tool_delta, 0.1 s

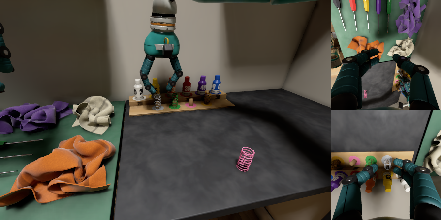R -14 145 409, -5 99 9, -97 -3 -23, 34, tips 0 -26 146, 12 25 147, -12 25 147. L -239 51 201, -6 94 34, -17 -34 92, 30, tips 0 24 145, 12 -24 146, -12 -23 146. Base. Head -14 29. Camera 233, 0 48 88, 100 0 0

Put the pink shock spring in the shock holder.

R528487493501501500501t500500500i500500500m500500500 L500500500500500500499t500500500i500500500m500500500 B500500500
